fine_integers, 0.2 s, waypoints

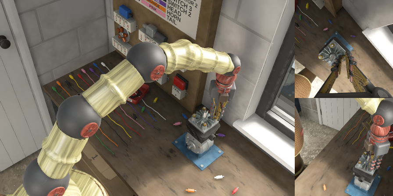R 620 -410 257, 1 0 -100, 30 -95 0, 12. Base. Camera -320 -410 1306, 65 21 -73, 32 -95 2
62031,-40954,25730,-31027,-4726,-134,1158,0,0,0

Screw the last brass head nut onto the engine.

62050,-41066,25727,-31258,2936,-119,675,11,-5,-1
